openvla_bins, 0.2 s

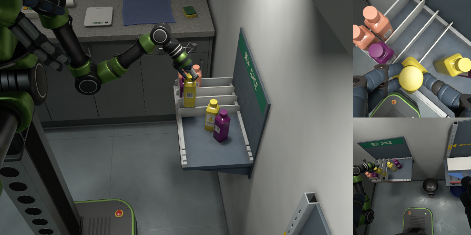R -233 -165 686, 61 32 72, 20 82 -54, 126, tips 0 -75 146, 12 74 147, -12 74 147. L 56 -171 1440, 31 45 84, 63 56 -53, 23, tips 0 20 144, 12 -20 146, -12 -20 146. Base. Camera 2090, 0 -69 -73

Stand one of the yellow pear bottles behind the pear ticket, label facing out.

128 128 128 128 128 128 255 128 128 128 128 128 128 128 128 128 128 124 137 129 123 125 18 128 128 128 128 128 128 128 128 128 128 128 128
